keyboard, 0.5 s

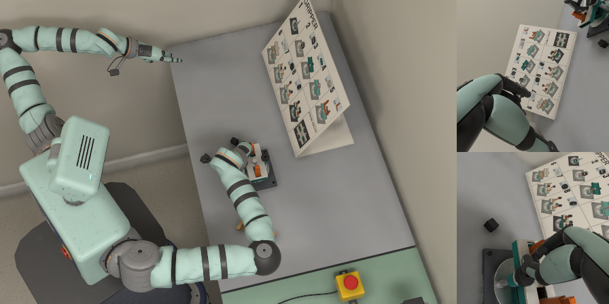R -79 1747 833, 0 100 0, 51 -1 86, 0, tips 22 47 96, 12 58 105, 6 36 60. L -310 1615 1117, 32 89 33, -94 26 22, 61, tips 13 11 103, 13 -89 104, 5 -37 63. Base. Camera 1838, -6 89 44, 100 7 0

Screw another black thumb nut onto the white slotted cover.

R> w1 z42 thumb -11 -28 -3 index 1 -2 0 L> w1 x1
